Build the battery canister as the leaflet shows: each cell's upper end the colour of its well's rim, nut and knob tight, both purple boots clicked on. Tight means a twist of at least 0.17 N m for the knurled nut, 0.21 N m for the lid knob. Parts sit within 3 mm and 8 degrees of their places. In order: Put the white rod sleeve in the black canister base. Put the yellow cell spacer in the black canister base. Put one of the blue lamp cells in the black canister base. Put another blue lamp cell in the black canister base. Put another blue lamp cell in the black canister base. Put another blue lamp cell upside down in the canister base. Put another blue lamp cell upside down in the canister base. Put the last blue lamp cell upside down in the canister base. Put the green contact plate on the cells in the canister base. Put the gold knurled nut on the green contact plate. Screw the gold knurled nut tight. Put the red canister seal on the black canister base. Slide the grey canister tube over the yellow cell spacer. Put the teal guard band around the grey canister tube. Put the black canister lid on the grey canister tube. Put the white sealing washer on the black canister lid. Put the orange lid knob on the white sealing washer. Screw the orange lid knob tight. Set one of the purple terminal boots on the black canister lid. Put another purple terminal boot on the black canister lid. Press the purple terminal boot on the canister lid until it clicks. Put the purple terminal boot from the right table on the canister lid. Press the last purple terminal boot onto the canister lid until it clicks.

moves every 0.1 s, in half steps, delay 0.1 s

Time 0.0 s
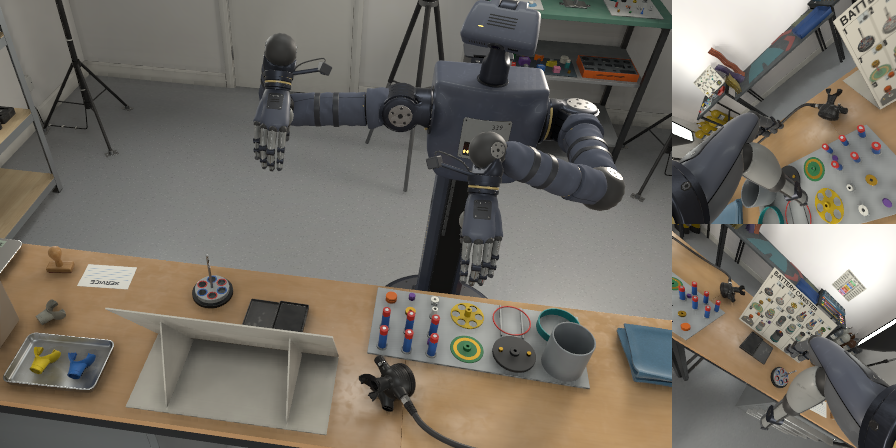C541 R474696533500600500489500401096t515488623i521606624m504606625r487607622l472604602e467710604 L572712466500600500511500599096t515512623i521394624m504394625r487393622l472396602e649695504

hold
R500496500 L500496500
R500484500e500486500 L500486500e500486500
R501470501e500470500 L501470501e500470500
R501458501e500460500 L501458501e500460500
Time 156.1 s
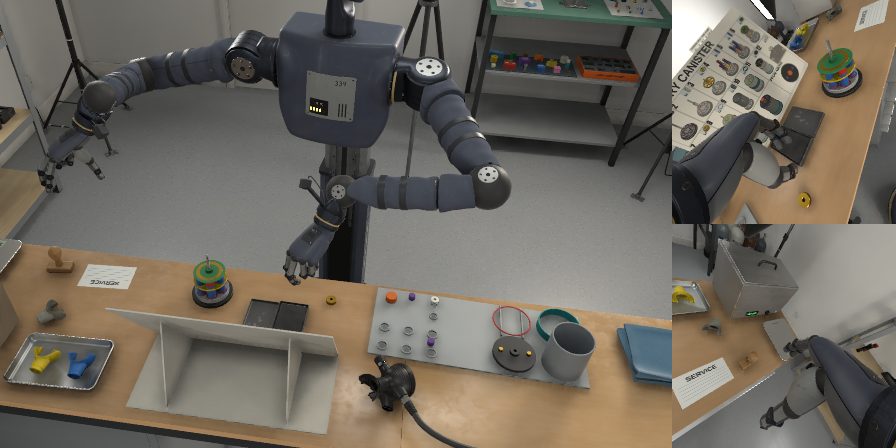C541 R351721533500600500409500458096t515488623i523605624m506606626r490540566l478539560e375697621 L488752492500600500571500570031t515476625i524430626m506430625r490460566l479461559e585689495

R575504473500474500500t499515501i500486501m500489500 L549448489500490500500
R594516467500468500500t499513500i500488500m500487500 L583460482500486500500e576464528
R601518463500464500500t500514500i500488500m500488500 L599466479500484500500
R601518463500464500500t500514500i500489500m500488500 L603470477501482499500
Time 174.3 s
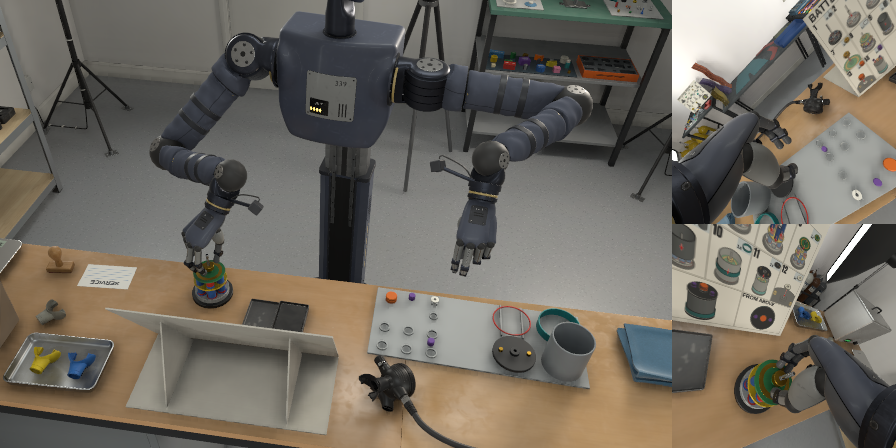C541 R433753498500600500438500422030t515524624i524569625m507569625r490540562l478540556e396728575 L572721472500600500527500596031t515476625i524430626m506430625r490460566l479461559e639672550

R497500500501398499500r500500502l500500502
R497500503501392499500r500500502
R499498501499398499500r500500502
R499498499497406497500r500500502l501499502e461436513
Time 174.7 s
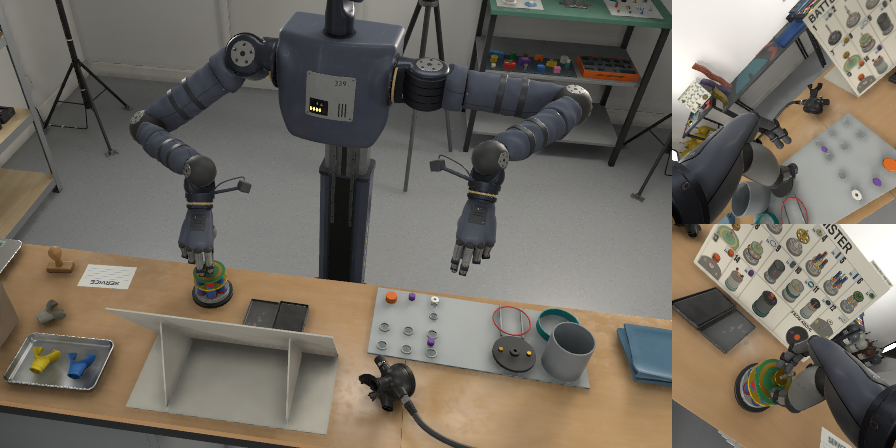C541 R432754499499600502510502400030t515524624i524569625m507569625r490540564l478540558e383716585 L572721473500600500527500596031t515476625i524430626m506430625r490460566l479461559e639672550

R499498499499410496500
R497496497499414499500
R499498499499414499500
R499500501500408497500
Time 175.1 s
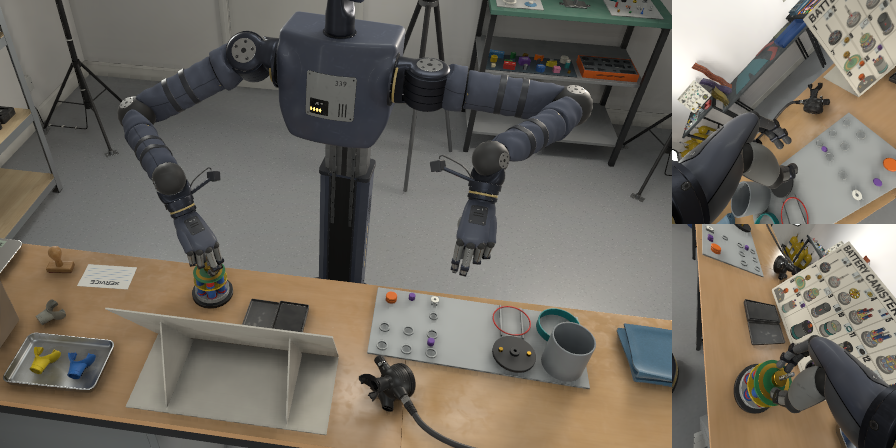C541 R432753498499600500570501429030t515524624i524569625m507569625r490540566l479539560e377706585 L572721472500600500527500596031t515476625i524430626m506430625r490460566l479461559e639672550

R500500500500404497500t500503500i500497500m500498500
R500500497500400500500t500506500i500495500m500496500
R501500499500398500500i500495500m500496500
R501498499500432500500t500505500i500495500m500496500
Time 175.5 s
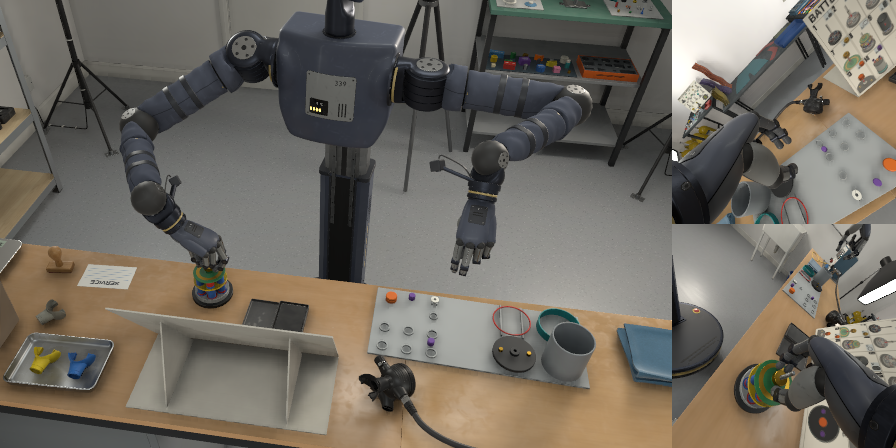C541 R432753498500600500600500495024t515528625i524566625m507567625r490540566l479539560e382707573 L572721472500600500527500596031t515476625i524430626m506430625r490460566l479461559e639672550

R500498500501482501500t499500500i500495500m500496500
R499500501501536501500i499499500m500496501
R497500503500580500500t500500499m500495500
R497500503500598500500m500498500
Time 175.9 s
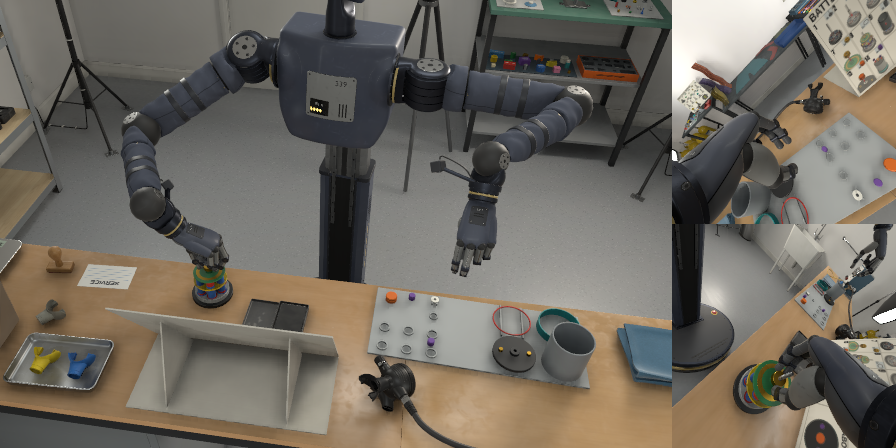C541 R432753498500600500600500494020t514527625i524563626m507563626r490540566l479539560e384707568 L572721472500600500527500596031t515476625i524430626m506430625r490460566l479461559e639672550

R499500501500600500500t501507499i500495499m499498499r500500499l500500499
R500500500500596500500t501512497i499492498m499495497r500500497l500500497
R501500501499592501500t501516496i499490497m499493496l501500497
R501500501499590501500r500500497
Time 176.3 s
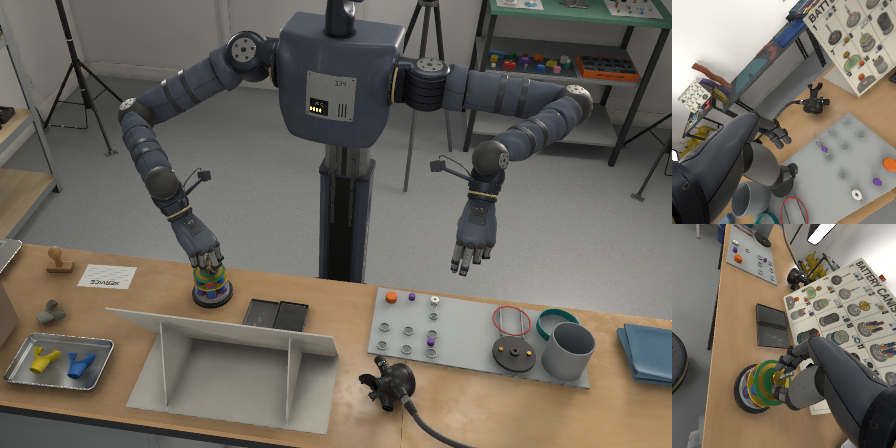C541 R432753498500600501569501428018t515529624i524563626m506562625r490540564l479539558e378706583 L572721472500600500527500596031t515476625i524430626m506430625r490460566l479461559e639672550

R500500500500588500500r500500497l501501497
R500500500500588500500m500494498r500500497
R500500500499594501500r500500497
R500500500499600501500r500500497l500500498
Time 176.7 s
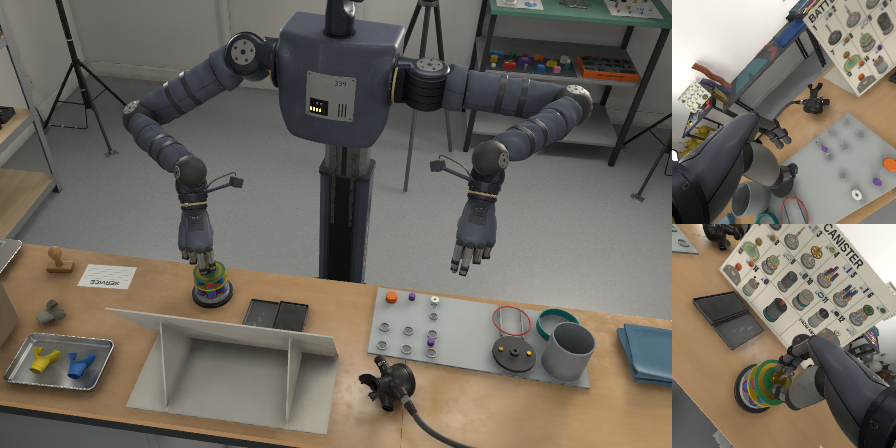C541 R432753499501600501509501400017t514530624i524562625m506561625r490540561l479540555e379710587 L572721472500600500527500596031t515476625i524430626m506430625r490460566l479461559e639672550

R501500499500604503500
R501500499500602503500t501511497i499493498m500495498
R501500499500570503500t500504499i499497499m500498499r500500501
Rt500499500i500501500m500501500l500500501
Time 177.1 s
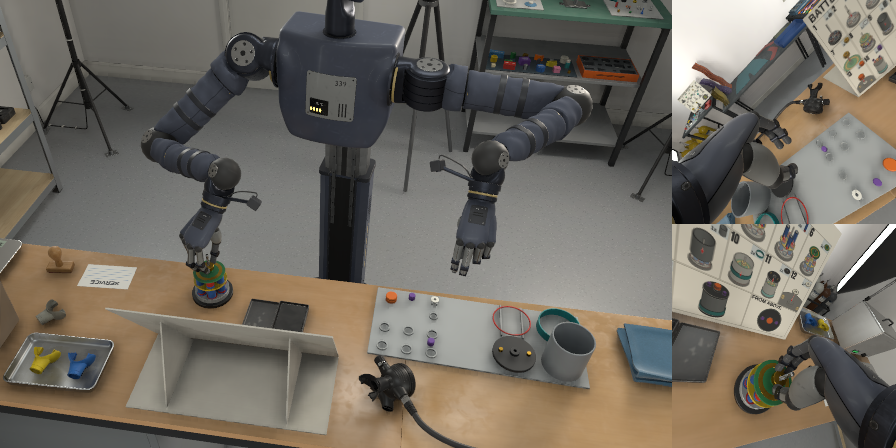C541 R432753498501600500439500421017t514530624i524562625m506562625r491540559l479540553e391723577 L572721472500600500527500596031t515476625i524430626m506430625r490460566l479461559e639672550

R500500500501468501500t501498500i500502500m500502500
R499500501501418501500t501497500i500504500m500503500
R497500503500396500500t501496500i500505500m500504500
R500500503501392499500i500505500m500505500r500500502l500500502
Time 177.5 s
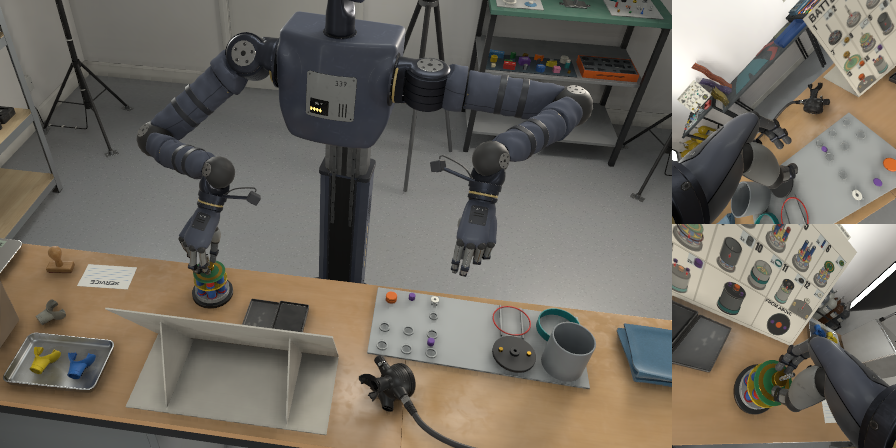C541 R432753498500600501469500405023t514526624i524565625m506564625r491540560l479540554e388721580 L572721472500600500527500596031t515476625i524430626m506430625r490460566l479461559e639672550

R500500500501398499500t500499500e452432530
R499500499499406499500r500500502
R499498499497410497500t501500500m501501500r500500502l500500502
R499498499500412497500
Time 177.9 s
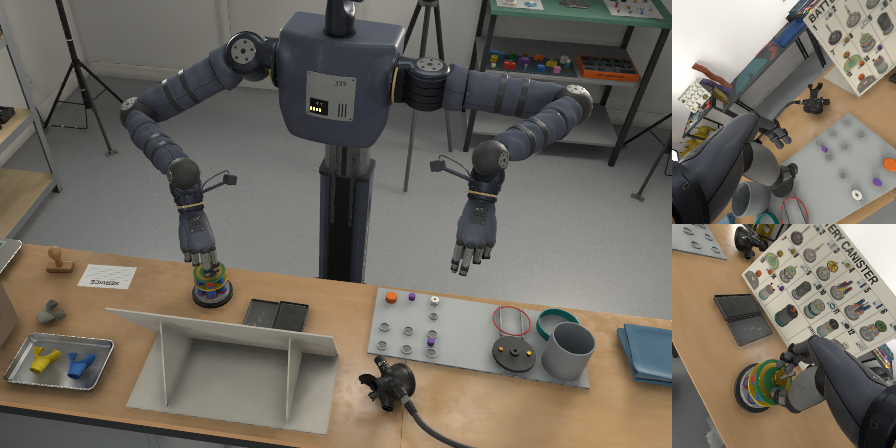C541 R432754499499600501543501410029t514524624i524569625m506569625r491540562l478540556e378707587 L572721472500600500527500596031t515476625i524430626m506430625r490460566l479461559e639672550

R499498499499412499500r500500502l500500502
R500500500499408499500r500500502l500500502
R499500499501404499500t500502500i499497500m500498500r499501503l501499502
R500498497501400499500t500505500i499495500m500495500
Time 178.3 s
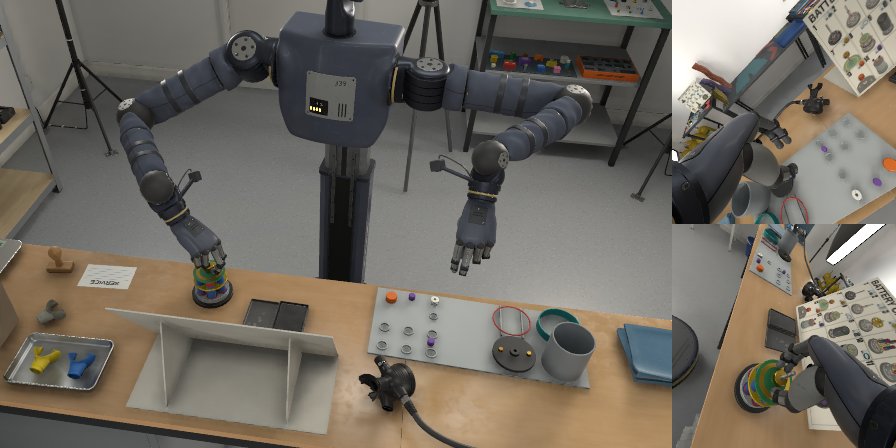C541 R432753499499600500591501458029t515524624i524569625m507569625r491540565l478540558e378705580 L572721473500600500527500596031t515476625i524430626m506430625r490460566l479461559e639672550

R501498499501398499500i500495500
R501500501500432500500t500504500i500495500m500495500
R501500501500482500500t500504500i500495500m500495500
R499500501501536501500t500499500i500499500m500495500
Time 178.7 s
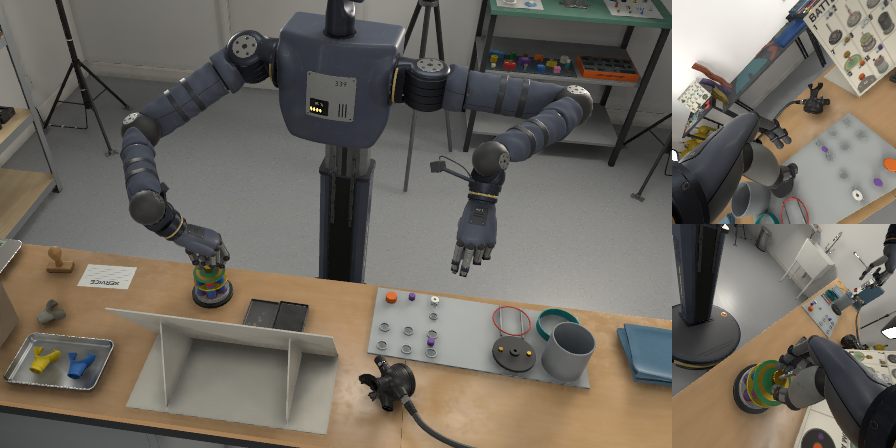C541 R432753498500600500599500515020t515528625i524563626m507563625r490540566l479539560e385706566 L572721472500600500527500596031t515476625i524430626m506430625r490460566l479461559e639672550

R497500503501580501500m500498500e467494562
R499500501500598500500t500506498i499496499m500498499r500500499
R499502501500598500500t501512497i499493498m499496497r500500497l500500498
R499502501500592500500t501516496i499491498m499493497
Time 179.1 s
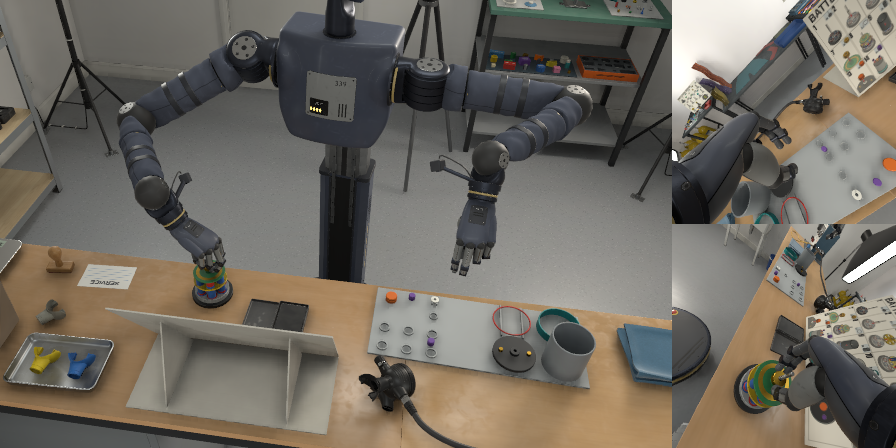C541 R432753498500600501591501457019t515528624i524563626m507562626r490540566l479539559e380705576 L572721473500600500527500596031t515476625i524430626m506430625r490460566l479461559e639672550

R500500500499588501500r500500497l501500497e489502545
R500500500499586501500r500500497
R500500500499586499500i498492497l501501497
R500500500499586499500r500500497
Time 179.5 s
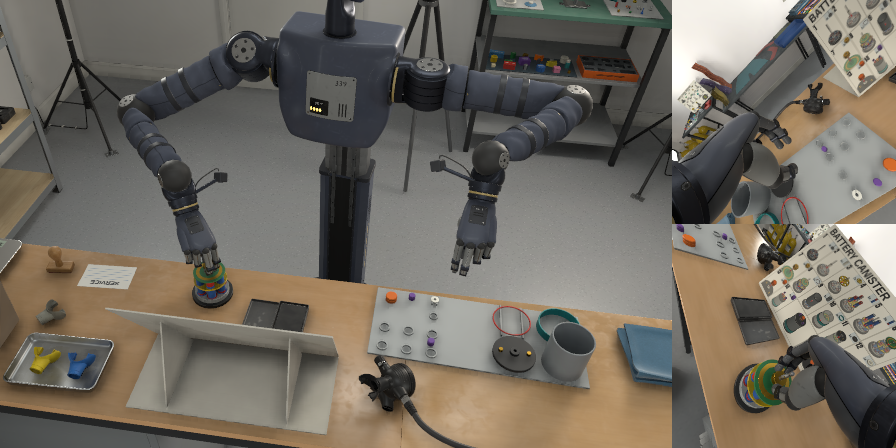C541 R432753499500600501544501410017t515530624i524562626m506562625r490540562l479539556e377705586 L572721472500600500527500596031t515476625i524430626m506430625r490460566l479461559e639672550

R500502500500592500500l500500498
R501502499501600501500r500501497l500500498
R501500499500604503500
R500500500500604503500t501512497i499493498m500495498l500500498
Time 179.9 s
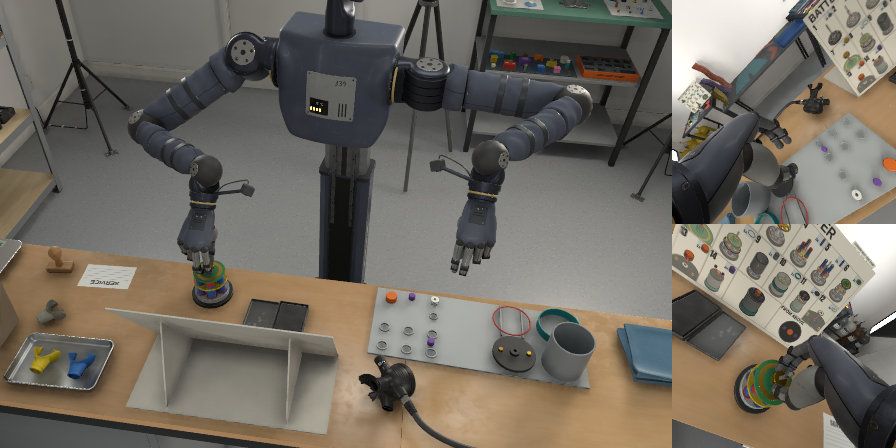C541 R432753498501600500474500404017t515530624i524562625m506561625r490541559l479540553e382714583 L572721473500600500527500596031t515476625i524430626m506430625r490460566l479461559e639672550

R501500501501576501500t500506499i500497499m500498499r500499500l501500500
R503500500501538501500t500500499i500501500m500501500r500499501l500500501
Rt500499500i500502500m500502500
Rt501497500i500503500m500503500r500500501
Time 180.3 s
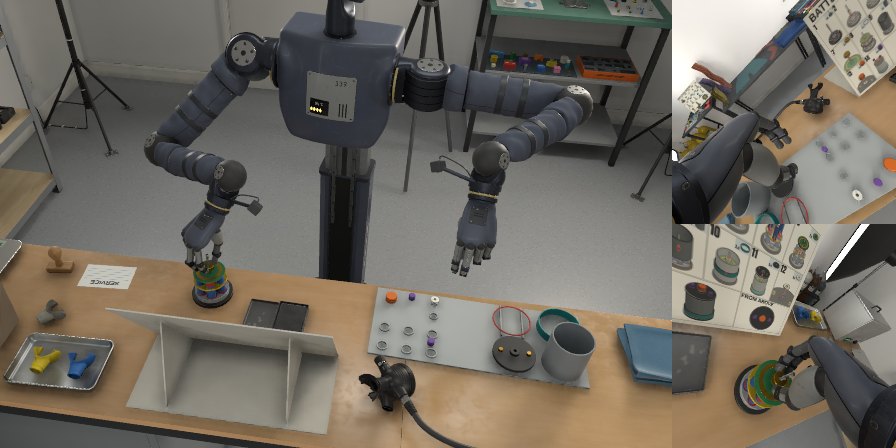C541 R432753498500600499433500426019t515528624i524563626m506563625r490540559l479540553e393724574 L572721472500600500527500596031t515476625i524430626m506430625r490460566l479461559e639672550

Rt501496500i500504500m500504500
Rt500496500i500505500m500506500r500500502l500500502
Rt500498500m500504500r500501503l501499504
Rr500500504
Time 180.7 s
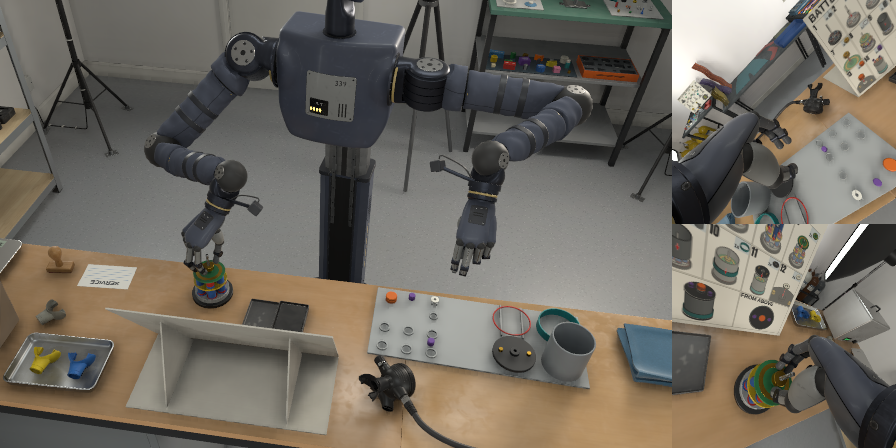C541 R432753498500600500433500426028t515524624i524568626m506568625r490540560l478540555e394725574 L572721472500600500527500596031t515476625i524430626m506430625r490460566l479461559e639672550

R499500501r500500504l501500503
R499500501500468500500r500500502l500500502
R500502500500422500500r500500502
R499502501501398499500l500500501e430436560
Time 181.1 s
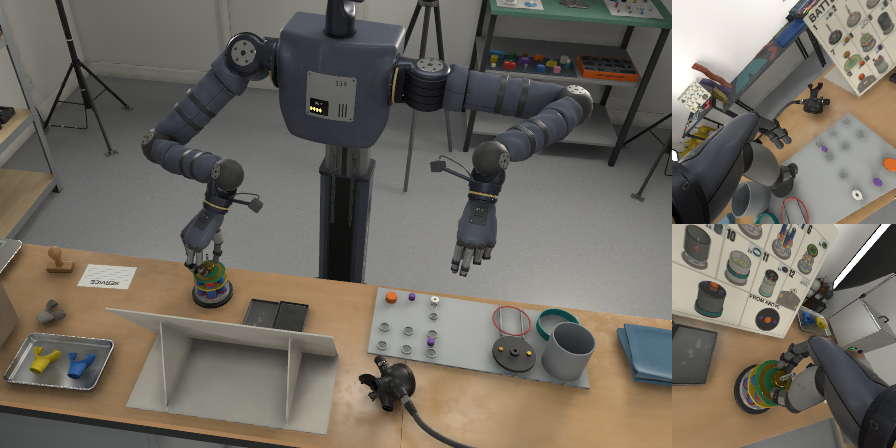C541 R432753498500600500448500415030t515524624i524569626m506569625r490540565l479539559e392723576 L572721472500600500527500596031t515476625i524430626m506430625r490460566l479461559e639672550

R497498503501394499500
R499498501499398499500
R500498500497406497500e464438519
R500498500500414497500
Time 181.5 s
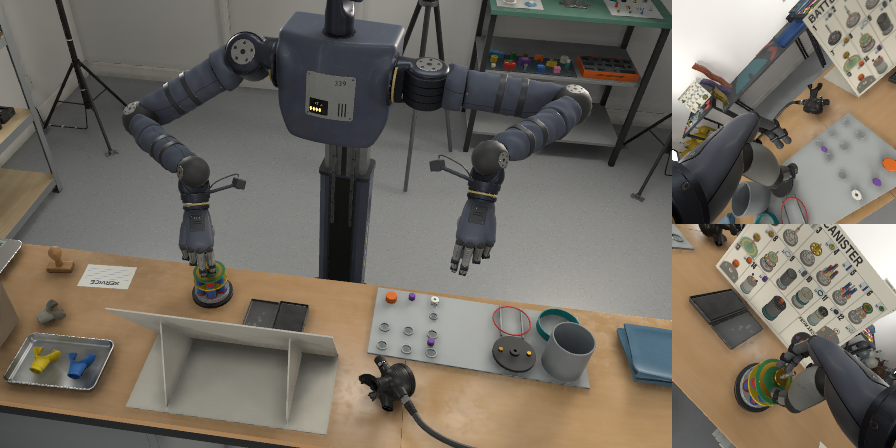C541 R432754499499600501524501403030t515524624i524569626m506569625r490540566l479539559e379710586 L572721473500600500527500596031t515476625i524430626m506430625r490460566l479461559e639672550

R497498497500416497500
R499498499499416496500
R499498499500414497500
R500500500500408500500
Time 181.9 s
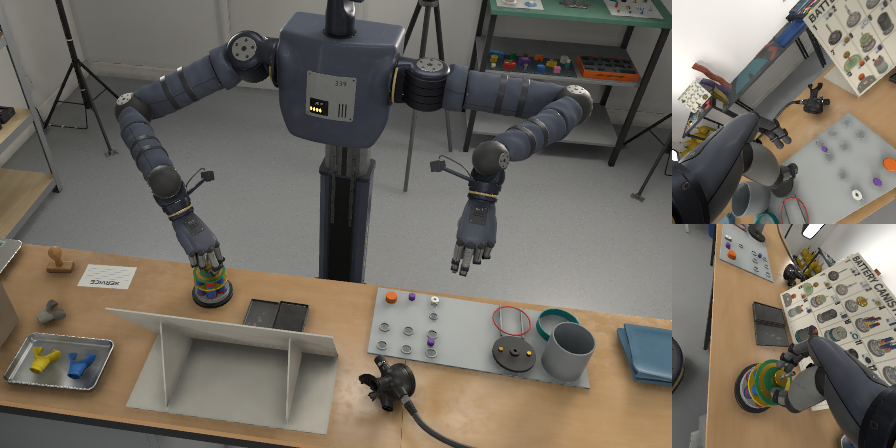C541 R432754499500600501577501437030t515524624i524569626m506569625r490540566l479539559e376703584 L572721472500600500527500596031t515476625i524430626m506430625r490460566l479461559e639672550

R501498499499402499500t500505500i500494500m500495500
R501498499500396497500
R501498499501414499500t500505500i500494500m500495500
Rt500504500i500494500m500495500
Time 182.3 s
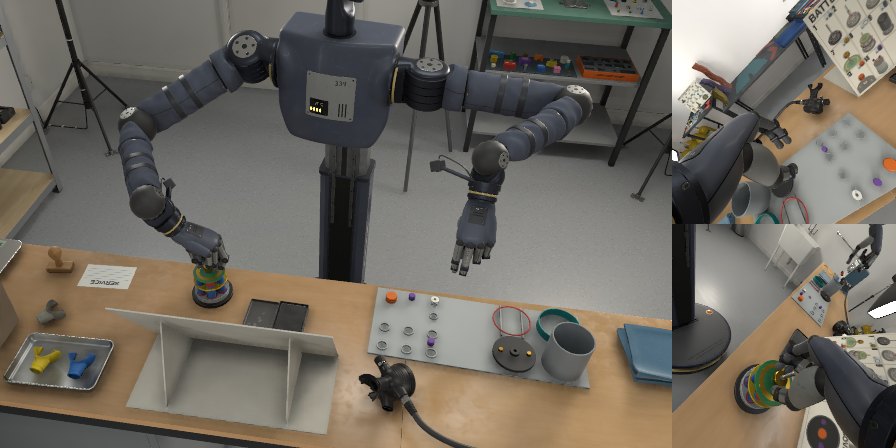C541 R432753499501600500600499506021t515528624i524564626m506565625r490540566l479539559e382705570 L572721472500600500527500596031t515476625i524430626m506430625r490460566l479461559e639672550

R499500501501516501500t500499500i500494500m500495500
R497502503500566503500i499499500m500495500
R497500503499592501500t500504499i499497499m500499499
R497500503500598500500t501511497i499495498m500498498r500500499l500500499e466486573
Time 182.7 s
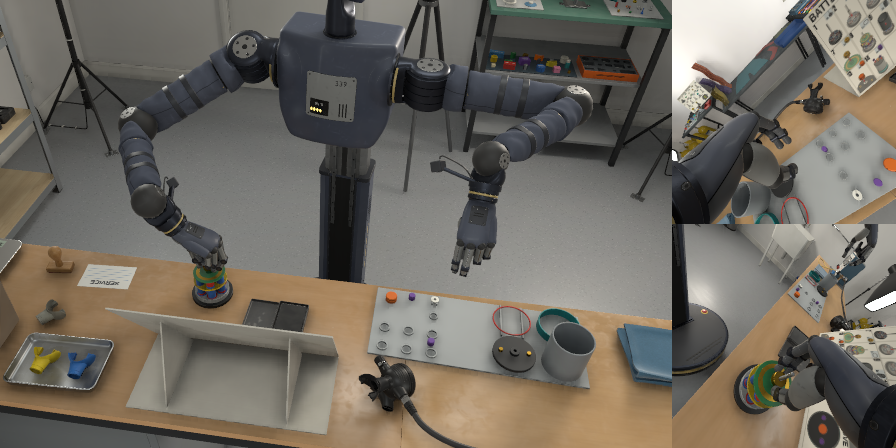C541 R432753498499600500599501483019t515527625i524561626m506561626r490540566l479539559e382705570 L572721472500600500527500596031t515476625i524430626m506430625r490460566l479461559e639672550

R497502500500596500500t501515496i499491497m500494496r500500497l500500497
R499502499499590501500t502515496i498490497m500491496l501500497
R500500500497586500500r500500497e492506536
R500500503499584499500m500492497r500500497l501501498
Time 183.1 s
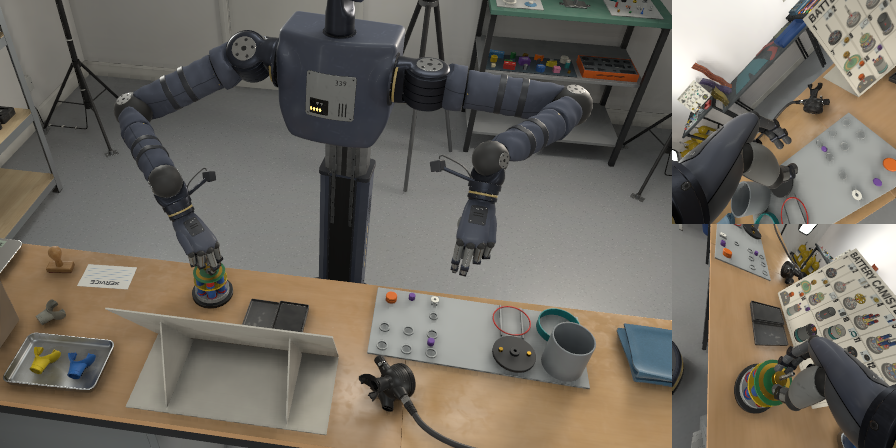C541 R432753498499600501564501423016t515529624i524561626m506561625r490540563l479539557e376702583 L572721472500600500527500596031t515476625i524430626m506430625r490460566l479461559e639671550

R499500501500584500500m500493498l501500498
R500502500500586500500r500500497l500500498
R500502500499594501500r500500497l500500498
R500500500501602501500
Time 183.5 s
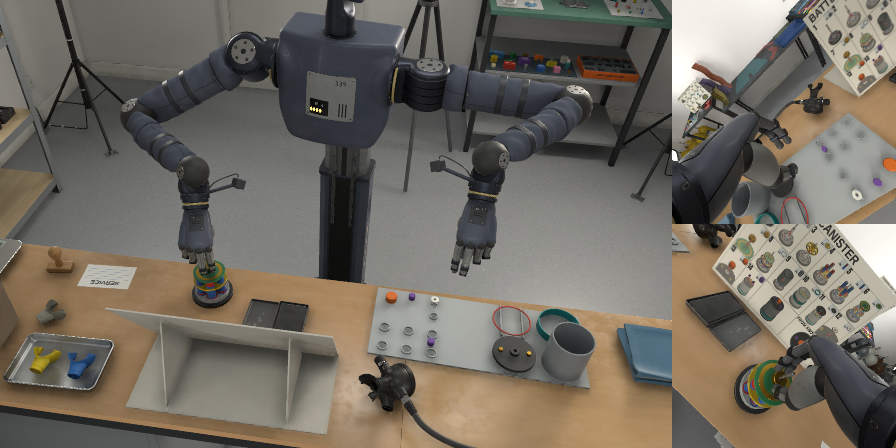C541 R432753498501600500503500400016t515529624i524561626m506561625r491540560l479539554e378708586 L572721472500600500527500596031t515476625i524430626m506430625r490460566l479461559e639672550

R500502500501606501500r500501498l500501498
R500502500501594501500t501509498i499494498m500495498
R501500501501556501500t500502500i500499500m500499500r500500501l500500501
R501500501501508501500t500499500i500501500m500501500
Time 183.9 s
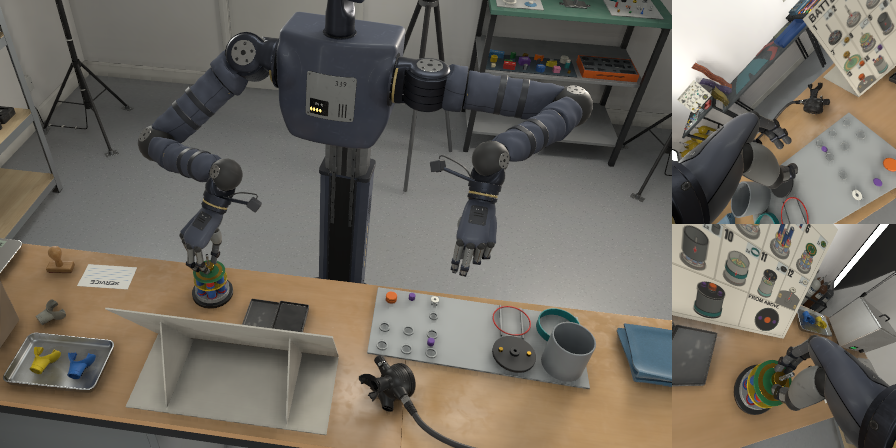C541 R432753498501600499437500422017t515529624i524561626m507561625r491541558l479540552e390721575 L572721472500600500527500596031t515476625i524430626m506430625r490460566l479461559e639672550

R500502500501452501500t500498500i500503500m500503500
R500502500501410501500t500497500i500504500m500504500
R500502503503394500500t500495500i500507500m500507500e436432557
R500500503501394499500t500496500i500507500r500500502l500499502
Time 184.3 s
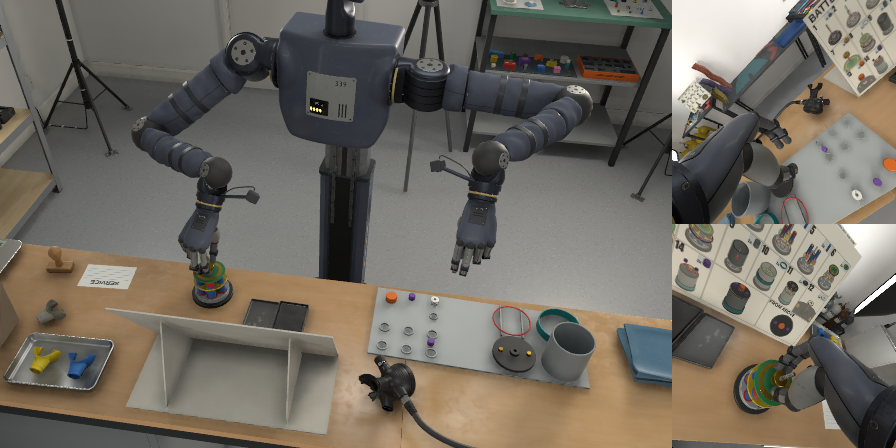C541 R432754498499600501475501403024t515526625i524564626m507565626r491540559l479540554e385717580 L572721473500600500527500596031t515476625i524430626m506430625r490460566l479461559e639672550

R500498500500402497500t500499500l500499504e459436529
R500498500500408497500i499501500
R499498499499414499500r499500502l500501503
R499498499497416497500l501500502
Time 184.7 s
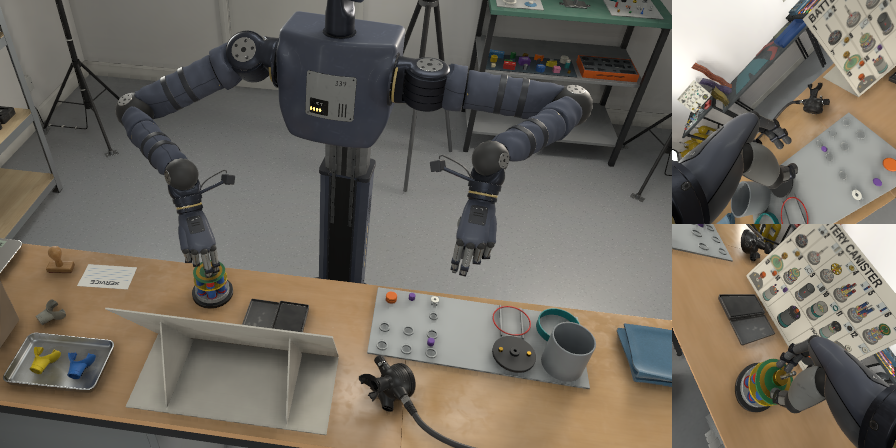C541 R432754499499600501546502411031t515524625i524570626m507570626r491540561l478539557e376704586 L572721472500600500527500596031t515476625i524430626m506430625r490460566l479461559e639672550

R499498499499416496500r500500502
R500498500500412497500r500500502l500500501
R501498499501408499500t500503500i500495500m500497500r500500503l500500501
R501498499500402500500t500506500i500493500m500494500
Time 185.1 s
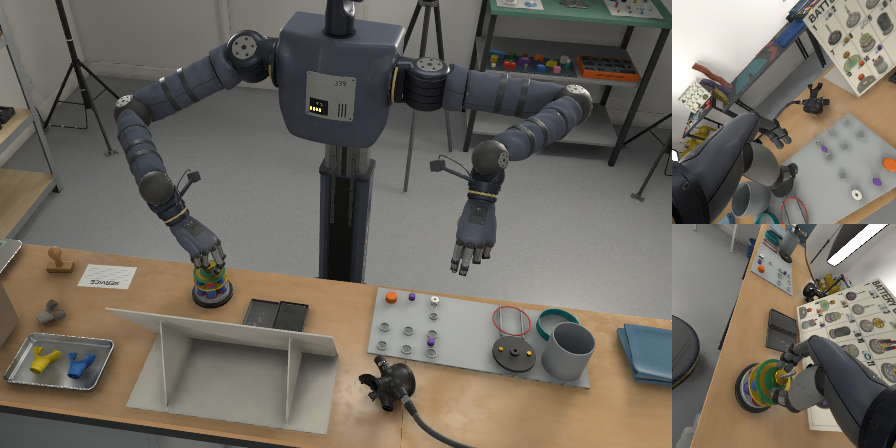C541 R432754499500600500591500459030t515524625i523569626m507570626r490540564l479539559e377702580 L572721473500600500527500596031t515476625i524430626m506430625r490460566l479461559e639672550

R501500499500398500500i500492500
R501500499501432499500t500505499i500492499m500494499
R500498500501482499500t500500499i500498499m500494500
R499500501501536501500m500494500e483494529
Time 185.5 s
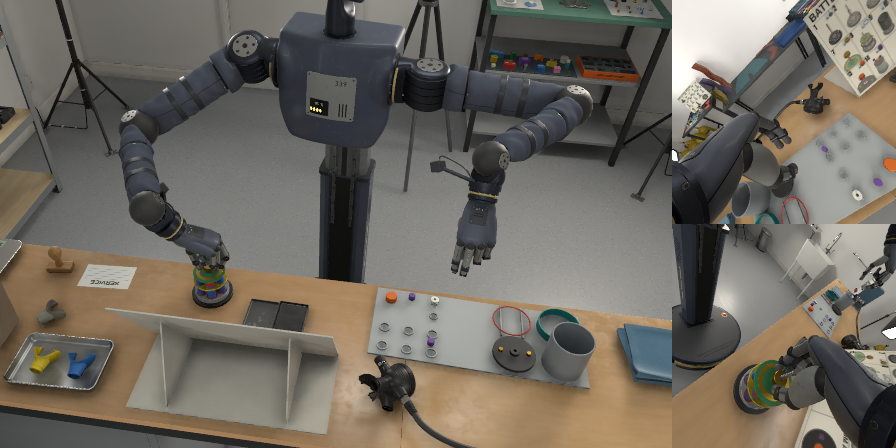C541 R432754498501600500599499515019t515528625i524562626m507563626r490540566l479539560e384704566 L572721472500600500527500596031t515476625i524430626m506430625r490460566l479461559e639672550

R499500501500580503500t500504499i500496499m500499499
R497500503499598501500t500510498i499492498m500498498r500500499l500500498
R499500501500598500500t501515497i499490498m499496497r500500497l501500497
R500500500500592500500t502515496i498490497m499493497
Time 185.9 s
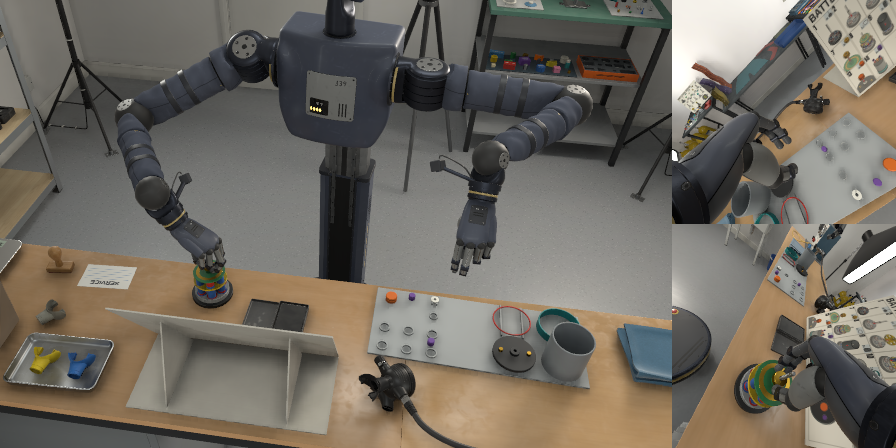C541 R432754499499600500591501458018t515529624i524562626m507563626r490540565l478539559e379703576 L572721473500600500527500596031t515476625i524430626m506430625r490460566l479461559e639672550

R500500500499586499500r500500497l501501497
R500500500499582499500i498490497r500500497
R500500503500582500500l500500498
R500500500499584501500r500500497l500500498
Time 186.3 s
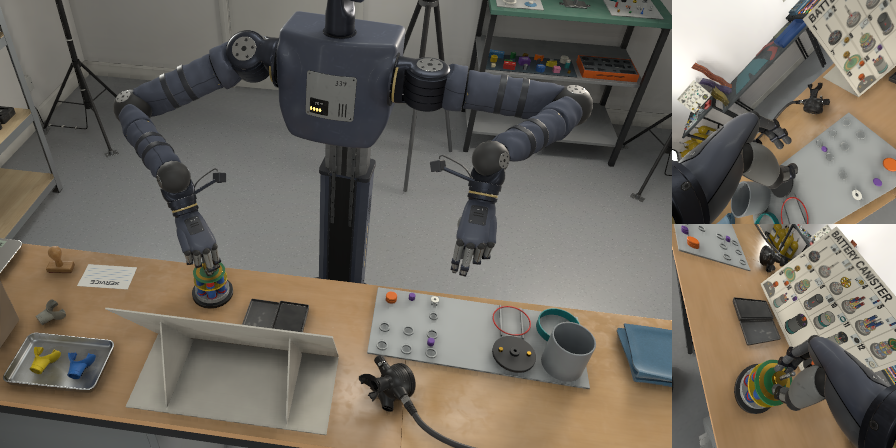C541 R432754499500600501546501411016t515530624i524561626m506562625r490540561l479540555e376702585 L572721472500600500527500596031t515476625i524430626m506430625r490460566l479461559e639672550

R500500500499588501500
R500500500500598500500r500501497l500501498
R500502500501604501500
R500500500501606501500
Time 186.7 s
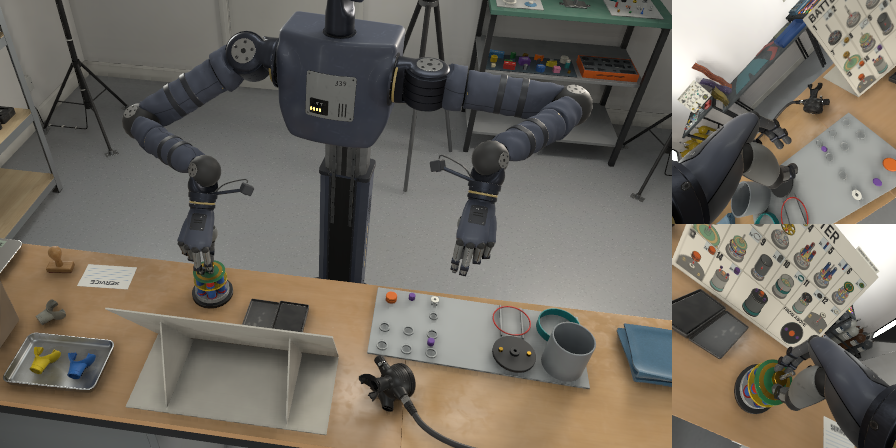C541 R432754499501600500478500403016t515530624i525561626m506562625r490540558l479540553e380710583 L572721473500600500527500596031t515476625i524430626m506430625r490460566l479461559e639672550

R500500500501584501500t501507499i499495499m500497499
R500500500501544501500t500501500i500501500m500500501r500499501l500500501
R500500500501516501500t500499500i500502500m500502500
Rt500498500i500503500m500503500
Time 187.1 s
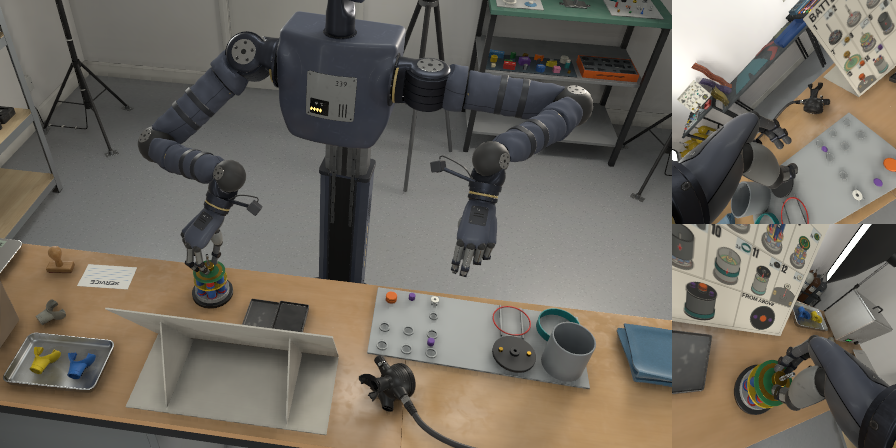C541 R432753498501600499433500425019t515528625i525562626m506562626r490540558l478540553e390720573 L572721472500600500527500596031t515476625i524430626m506430625r490460566l479461559e639672550

Rt500497499i500504499m500504499
Rt500495500i500508500m500505500r500500502l500500501
Ri499506500m500504500r500500503l500500502
Rt500499500i499504500m500503500r500500503l500500503
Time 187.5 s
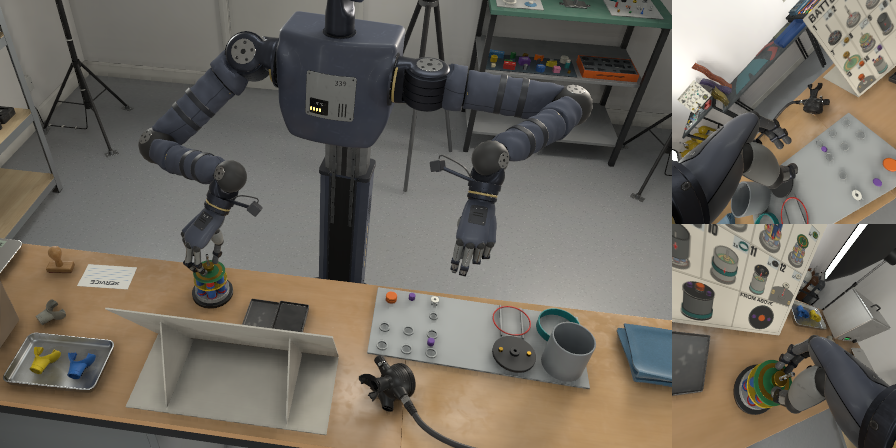C541 R432753498500600500433500426028t515524624i525568626m506567625r490540560l478540554e391721572 L572721472500600500527500596031t515476625i524430626m506430625r490460566l479461559e639672550

Ri499500499l500500503
R501500501500476500500r500500502
R501502501500432500500r500500502l500500502
R500502503500402500500r500500502
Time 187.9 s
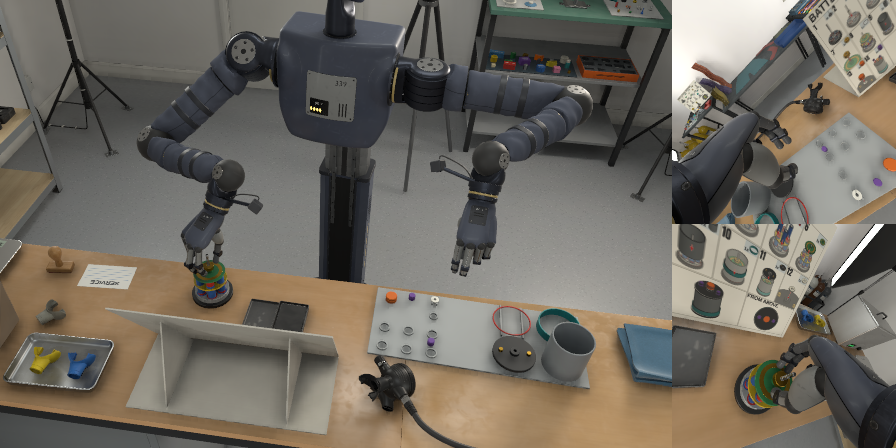C541 R432754498500600500445500417030t515524624i524569625m506569625r490540563l478540557e390720574 L572721472500600500527500596031t515476625i524430626m506430625r490460566l479461559e639672550

R498500504500392500500r500500502
R499498501500396497500r500501502l501499502e450428540
R500498500500408497500
R499498499499416499500
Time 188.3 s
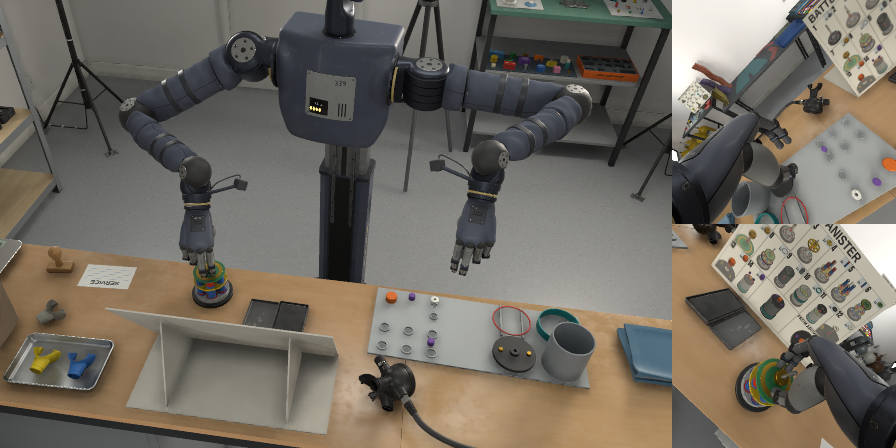C541 R432754499499600501519501402030t515524624i524569625m506569625r490540565l478540559e378707585 L572721473500600500527500596031t515476625i524430626m506430625r490460566l479461559e639672550

R499498499499418499500
R499498499500420497500
R499498499500418497500
R499498499500412497500
